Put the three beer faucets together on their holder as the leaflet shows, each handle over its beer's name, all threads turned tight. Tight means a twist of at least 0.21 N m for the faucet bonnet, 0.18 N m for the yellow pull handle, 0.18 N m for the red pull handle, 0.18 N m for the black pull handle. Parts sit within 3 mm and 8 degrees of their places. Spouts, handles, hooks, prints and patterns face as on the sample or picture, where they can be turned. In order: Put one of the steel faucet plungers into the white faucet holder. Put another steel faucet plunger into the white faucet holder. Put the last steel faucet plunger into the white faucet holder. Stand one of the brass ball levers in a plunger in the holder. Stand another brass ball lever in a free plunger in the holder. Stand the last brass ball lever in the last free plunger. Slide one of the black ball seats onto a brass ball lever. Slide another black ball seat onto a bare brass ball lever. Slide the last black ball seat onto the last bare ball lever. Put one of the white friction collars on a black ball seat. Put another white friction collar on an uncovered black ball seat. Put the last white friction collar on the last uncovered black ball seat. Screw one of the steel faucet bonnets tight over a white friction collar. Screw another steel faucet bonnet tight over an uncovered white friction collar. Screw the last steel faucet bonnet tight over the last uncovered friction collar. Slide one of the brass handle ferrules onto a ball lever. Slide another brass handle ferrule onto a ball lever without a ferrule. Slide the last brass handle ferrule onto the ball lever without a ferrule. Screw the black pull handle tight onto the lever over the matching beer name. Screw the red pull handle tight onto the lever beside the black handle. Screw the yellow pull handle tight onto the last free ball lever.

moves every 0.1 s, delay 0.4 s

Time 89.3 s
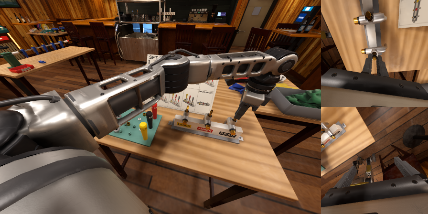C542 R606539256500600500582500443110e619512191 L580581323500600500559500581014e508531314 E534542

hold
hold
hold
L500500500500500500512
hold
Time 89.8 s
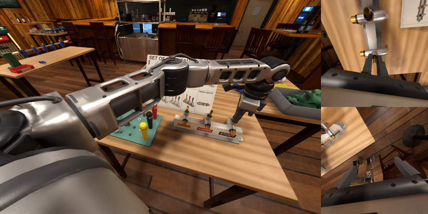C542 R606540256500600500582500443110e619512191 L580587323500600500559500581014e508533314 E534542

hold
hold
L500496500
L500487500
L497474500
L492463501
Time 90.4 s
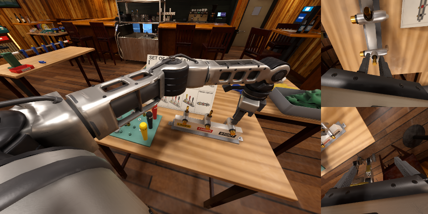C542 R606540256500600500582500443110e619512191 L580587323500600500559500581026e508533314 E534542

L480464504
L464476508e463488527
L452488510e454494531
L447497510e450500528
L447501509
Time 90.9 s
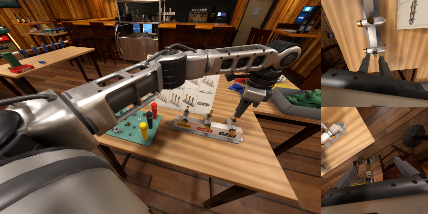C542 R606540256500600500582500443110e619512191 L577574323500600500559500581026e506528316 E534542

L447501510
L447501510
L447502510
L447502510
L447502510e448501501
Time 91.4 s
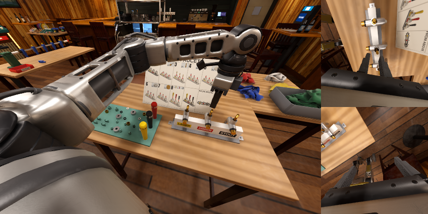C542 R606539256500600500582500443110e619512191 L550568328501600500559499581026e482524330 E534542

Re500497499 L447504510
L448506510
L448509509
L449512510
L450514510
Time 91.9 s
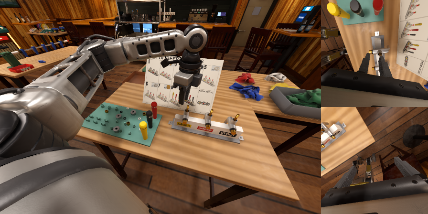C542 R606538256500600500582500443110e619511191 L521569334501600500559499581026e453526335 E534542

L450517509
L451520509
L453523509
L455526509
L456528508
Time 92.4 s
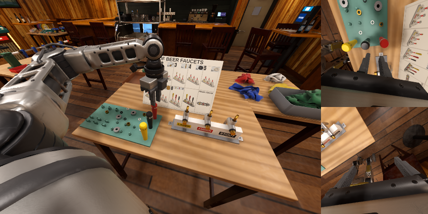C542 R606540256500600500582500443110e619512191 L493576339500600500559500581026e425530328 E534542

L457530508
L457531508
L462533507
L471536506
L482533504
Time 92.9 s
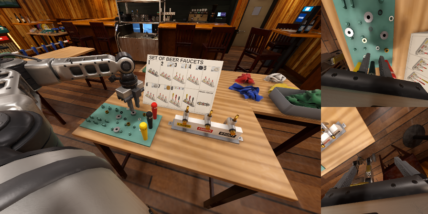C542 R606540256500600500582500443110e619512191 L467590344500600500559500581026e404532314 E534542

L492524502
L498514500
L500507499
L501503500
hold
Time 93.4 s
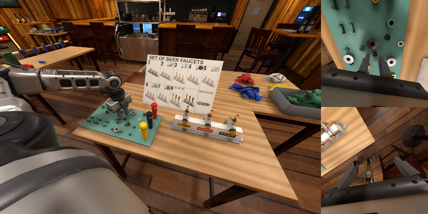C542 R606540256500600500582500443110e619512191 L451608347500600500559500581026e397532305 E534542

L500501500
hold
L500500500
hold
hold
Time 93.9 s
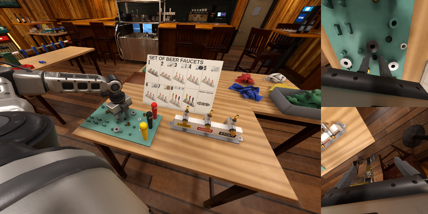C542 R606540256500600500582500443110e619512191 L451611347500600500559500581026e397532306 E534542

L500500500500500500474
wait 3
L501496500
L503488500
L512479498
L524472496
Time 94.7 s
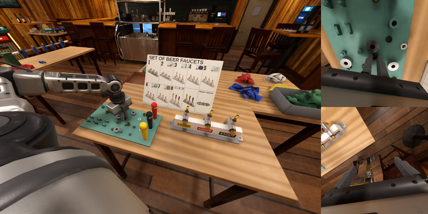C542 R606540256500600500582500443110e619512191 L451611347500600500559500581014e397532306 E534542

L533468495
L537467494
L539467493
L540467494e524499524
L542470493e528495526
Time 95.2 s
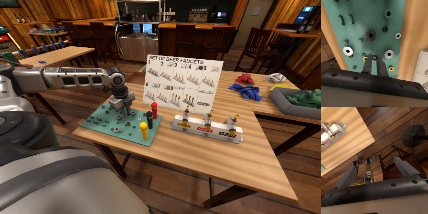C542 R606540256500600500582500443110e619512191 L459601346500600500559500581014e398532307 E534542

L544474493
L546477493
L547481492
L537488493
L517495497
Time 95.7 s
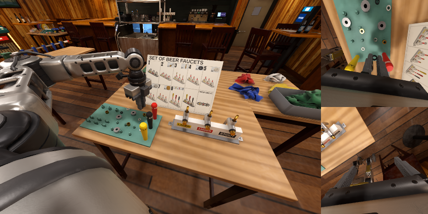C542 R606540256500600500582500443110e619512191 L481584342500600500559500581013e410532319 E534542

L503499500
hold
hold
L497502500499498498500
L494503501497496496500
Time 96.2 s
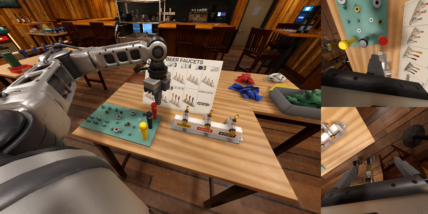C542 R606540256500600500582500443110e619512191 L498577339500600500559500581000e427531329 E534542

L489505502495494493500
L485508503494493490500
L483509503493491488500
L483509503493490487500
L483509504494490487500
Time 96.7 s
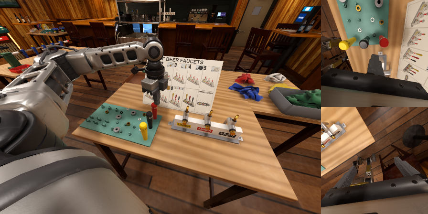C542 R606540256500600500582500443110e619512191 L497577339504600497555500583000e425531328 E534542

L482509504494490487500
L482509504494490487500
L482508505495491486500
L483509505496491486500
L485511504496490486500
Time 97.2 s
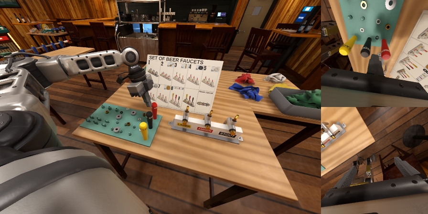C542 R606540256500600500582500443110e619512191 L487582341529595488540500592000e408533318 E534542

L496521503497491488500
L508531501498493491500
L517534498499496495500
L521530496
L517521497
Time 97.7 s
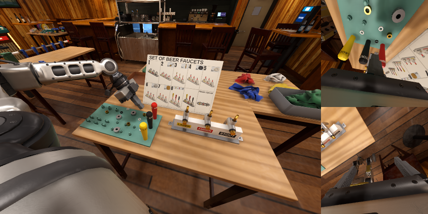C542 R606540256500600500582500443110e620512191 L479590344556582488521500598000e395531304 E534542

L510513498
L507511498
L508511499
L509512499
L509511498
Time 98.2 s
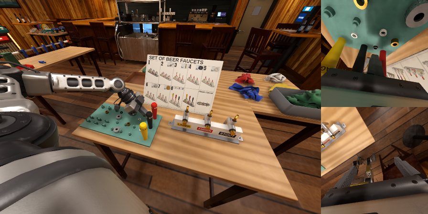C542 R606540256500600500582500443110e619512191 L487603343560579489517500598000e399534308 E534542

L507508498
L504505500
hold
hold
L496500500
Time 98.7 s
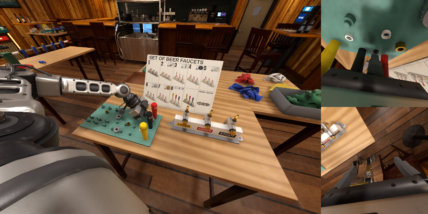C542 R606540256500600500582500443110e619512191 L492610342560579489517500598000e403537312 E534542

L493500501
L491500501
L490501502
L490501502
L490500502
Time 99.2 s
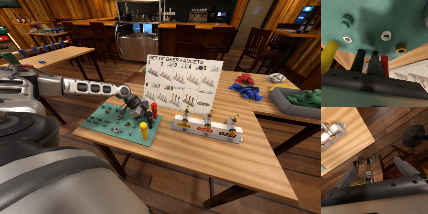C542 R606540256500600500582500443110e619512191 L491610342560579489517500598000e403537312 E534542

L490500502
L491500502
L491501501
L492501501
L495501501
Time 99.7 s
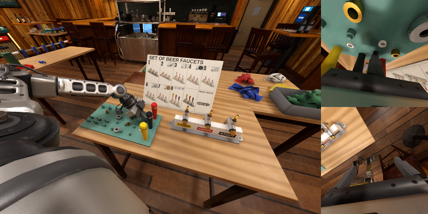C542 R606540256500600500582500443110e619512191 L486610343560579489517500598000e401536310 E534542

hold
L499501500
hold
L499500500
L500497500500501502500
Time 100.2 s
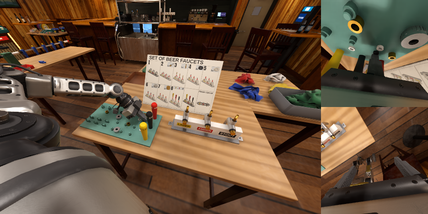C542 R606540256500600500582500443110e619512191 L483610344561579489517500598000e399535308 E534542

L499493500501501505510
L499492500502502509508
L498493500502502513505
L497495501503502515500
L496495501504503516505
L496494500504503517500
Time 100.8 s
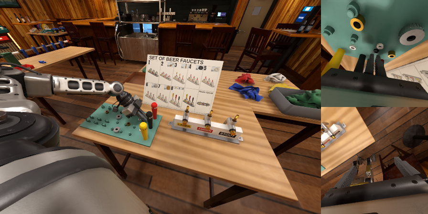C542 R606540256500600500582500443110e619512191 L482608343556582489519500598008e399534308 E534542

L496494501504502517505
L496495501504503517500
L496495501504503516503e515501514
L496495501504502514500e515498513
L497496501503502512500e514501511
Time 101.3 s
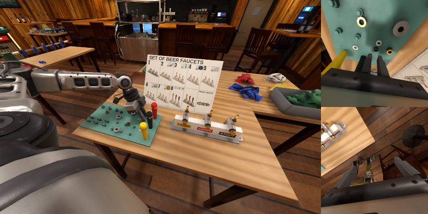C542 R606540256500600500582500443110e619512191 L480605344529596493523500597021e403535312 E534542

L498500501502501508500e509503507
L499504500501501504500
L499505499
L500504500500500501500
L500502500
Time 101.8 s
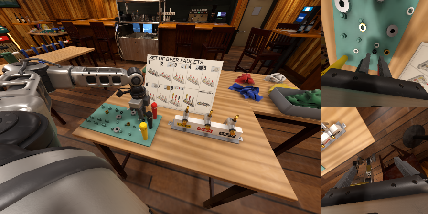C542 R606540256500600500582500443110e619512191 L478603344502600499527500596024e410536319 E534542

hold
hold
hold
hold
L500506500
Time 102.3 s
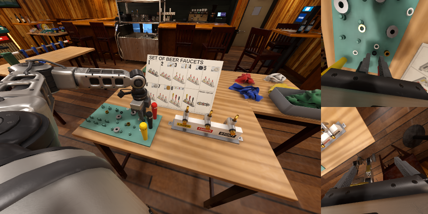C542 R606540256500600500582500443110e619512191 L478604344499600500528500596024e411537320 E534542

L500512500
L499515500
L499513500
L500509500
L501506500
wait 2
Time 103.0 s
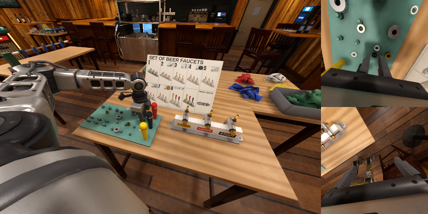C542 R606540256500600500582500443110e619512191 L478609344500600500528500596024e412538320 E534542

hold
L500500500500500500476
hold
hold
hold
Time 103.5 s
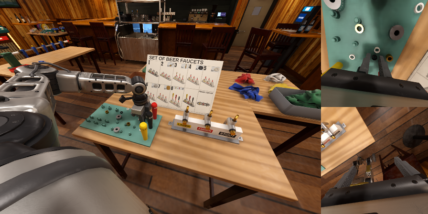C542 R606540256500600500582500443110e619512191 L478612344500600500528500596024e412539320 E534542

L500495500
L500487500
L500475500
L500463500
L503455499
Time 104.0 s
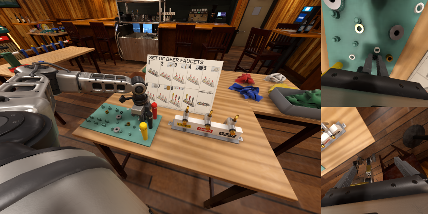C542 R606540256500600500582500443110e619512191 L478611344500600500528500596014e412539320 E534542

L508452498500501500500
L517455497500502500500e512489510
L530462495499503500500
L539469493499503500500
L544476492500504500500
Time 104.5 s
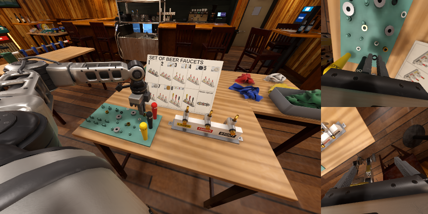C542 R606540256500600500582500443110e619512191 L479593344500600500528500596014e411535319 E534542

L547481491500504500500
L549485491500504500500
Re500501500 L550490491500504500500e548493514
L550494491500504500500e549494510
L551496491501504499500e548494506
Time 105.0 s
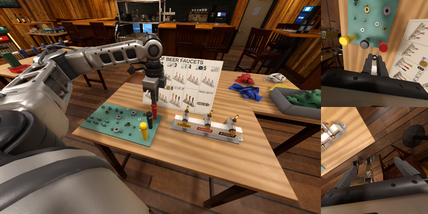C542 R606540256500600500582500443110e619512191 L497575341500600500534500594014e425531328 E534542

L551498491501504499500
L551500490500504500500
L551500490500504499500
L549501491500504499500
L545502492500504499500
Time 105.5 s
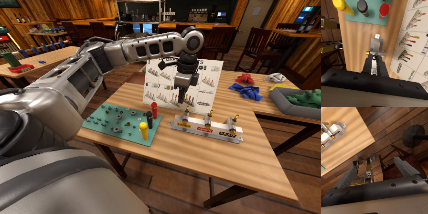C542 R606539256500600500582500443110e619512191 L525570335500600500541500591014e452527335 E534542

L535504494500503500500
L521505496501502500500
L510505498501501499500
L503504500
L500503500
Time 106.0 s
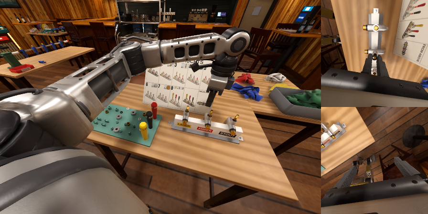C542 R606539256500600500582500443110e619512191 L551571330499600499548501588014e478527332 E534542

L499502500
hold
hold
hold
hold
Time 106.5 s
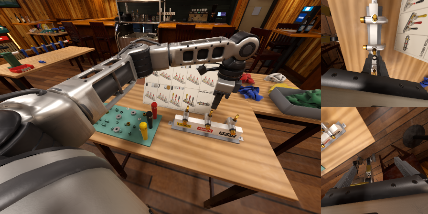C542 R606539256500600500582500443110e619512191 L556573329500600500549500587014e484528330 E534542

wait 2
L501506500
L501512500
L500513500
L500509500
L500509500
L500510500
L500514500e499502501
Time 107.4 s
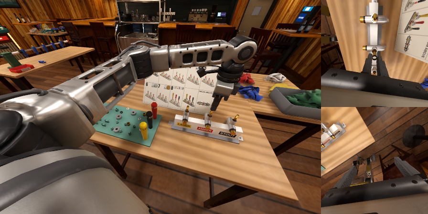C542 R606539256500600500582500443110e619512191 L556575329500600500549500587014e484529330 E534542

L500516500e500505500
L500512500e500506500
L500507500
L500505501
L500505501
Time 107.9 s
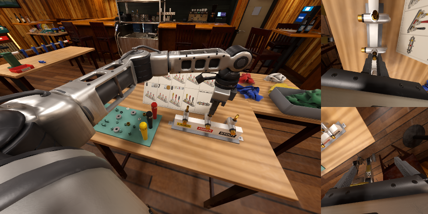C542 R606539256500600500582500443110e619512191 L556581329500600500549500587014e484531330 E534542

L500503500
hold
hold
L500502499
hold
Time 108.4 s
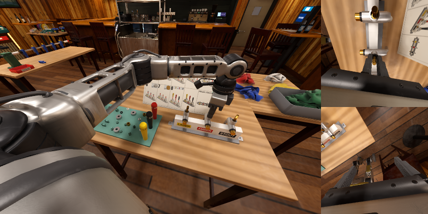C542 R606540256500600500582500443110e619512191 L556586330500600500549500587014e484534330 E534542

L499502498
hold
L500502500
hold
hold
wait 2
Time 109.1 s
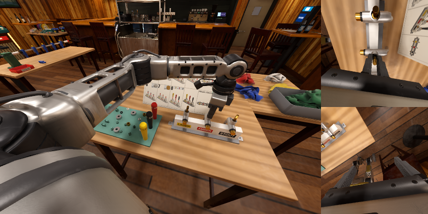C542 R606540256500600500582500443110e619512191 L556586329500600501549499587014e483534330 E534542

L500502501
hold
L500502502
hold
L500502500
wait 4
L500501499500500500511
hold
L500501500
hold
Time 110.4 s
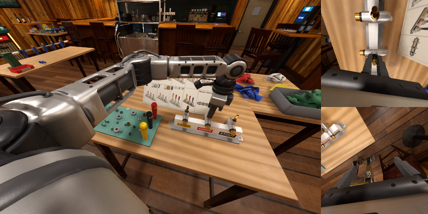C542 R606540256500600500582500443110e619512191 L556586330500600500549500587014e484534330 E534542

L500495500
L499487500
L493478502500501500500
L483470505500502500500
L472470508500503500500
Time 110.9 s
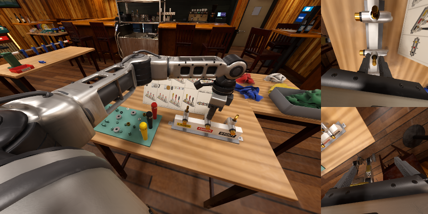C542 R606540256500600500582500443110e619512191 L556587330500600500549500587025e484534330 E534542

L461476510500504500500
L454484512499505500500e455493509
L452488513499506500500e453493506
L451493513500506501500
L451498513500506501500
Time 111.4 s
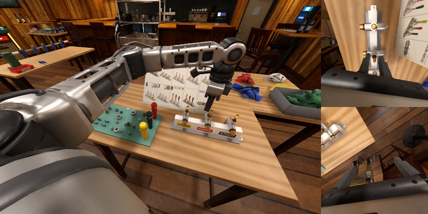C542 R606540256500600500582500443110e619512191 L548574332500600500551499586025e477529332 E534542

L451502513500506500500
L451508513500506501500
L452512513500505501500
L453514513500505500500
L453517512499506500500
